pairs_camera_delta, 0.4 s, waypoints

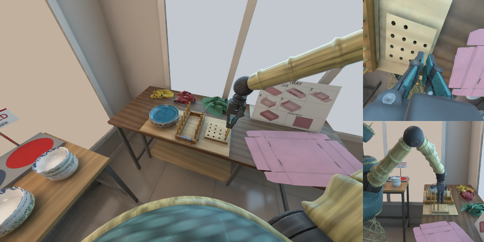R 280 14 698, 1 73 68, 94 23 -26, 9. Base. Head -11 43. Camera 611, 0 -73 -68

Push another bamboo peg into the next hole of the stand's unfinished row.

position x=-27 y=-60 z=-12 rotation rx=+0.2 ry=+0.0 rz=+0.0 grip=-9 | base forward=+0 left=+0 turn_left=+0.0
